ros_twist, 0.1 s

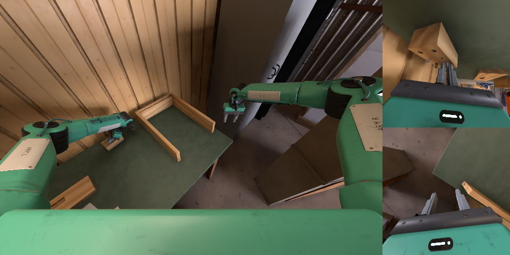R 687 -241 980, 0 0 -100, 1 100 0, 48. L 616 541 859, -28 66 -70, -93 -38 1, 6. Base. Head 0 50. Camera 134 1 1573, 64 0 -77, 0 -100 0

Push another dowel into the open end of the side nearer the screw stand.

right_twist: {linear: {x: 0.000, y: 0.000, z: 0.000}, angular: {x: 0.00, y: 0.00, z: 0.00}}
right_gripper: {position: 0.048}
left_twist: {linear: {x: 0.003, y: -0.005, z: 0.106}, angular: {x: 0.00, y: 0.00, z: 0.00}}
left_gripper: {position: 0.000}
cmd_vel: {linear: {x: 0.000, y: 0.000}, angular: {z: 0.00}}
head: {pan: 0.00, tilt: 0.00}
